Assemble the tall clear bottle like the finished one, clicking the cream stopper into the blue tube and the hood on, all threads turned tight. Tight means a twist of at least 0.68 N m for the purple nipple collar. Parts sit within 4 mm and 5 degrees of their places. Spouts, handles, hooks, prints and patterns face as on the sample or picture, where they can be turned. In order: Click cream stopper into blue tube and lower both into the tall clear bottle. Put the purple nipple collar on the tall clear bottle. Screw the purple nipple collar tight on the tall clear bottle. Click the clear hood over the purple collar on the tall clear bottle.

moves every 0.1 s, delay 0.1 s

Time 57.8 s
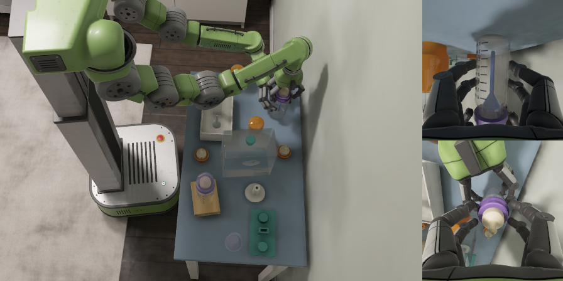C565 R564817443500600499593500537061t519462646i518539646m482537646r482463646e485771417 L565837443543545422587500549051t519533645i518466646m482468646r482531645e456785492

R487501498501451503500i500497500r500500501
R486504498501451503500t500501500
R486504497501450503500r500501500
R485506496500450503500
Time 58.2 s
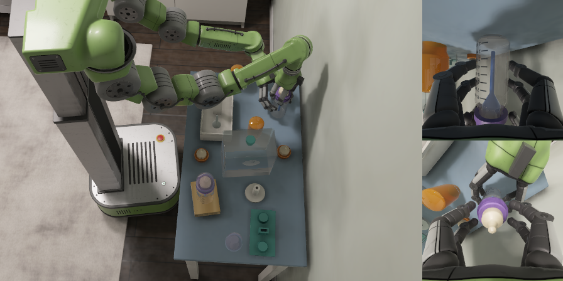C565 R564817443500600500554500584058t519463646i518537646m482537646r482463647e485770417 L565837443543545422587500549051t519533645i518466646m482468646r482531645e456785492

R486507496499450503500
R485510496499450503500
R484511495499452504500
R483512494499459504500
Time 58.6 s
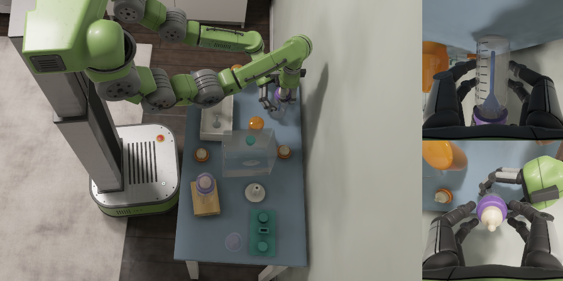C565 R564816443501600500478500598057t519463646i518537646m482537646r482464646e484769417 L565837443543545422587500549051t519533645i518466646m482468646r482531645e456785492

R484511494499469504500
R484512495499483503500
R484511495499494503500
hold
